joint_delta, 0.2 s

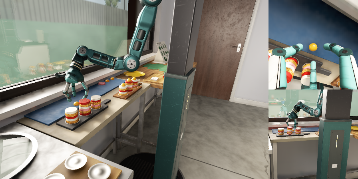R joints -32 9 98 32 -83 127, 375 255 57, 0 0 -100, -3 -100 0, 68, tips 0 -43 152, 37 21 153, -37 21 153. Torso joints 763. Base. Camera -292 851 426, 43 -83 -35, -88 -47 4

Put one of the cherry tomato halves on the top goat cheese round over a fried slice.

R500497471502528482493t500505500i495497500m506496500 B500500500
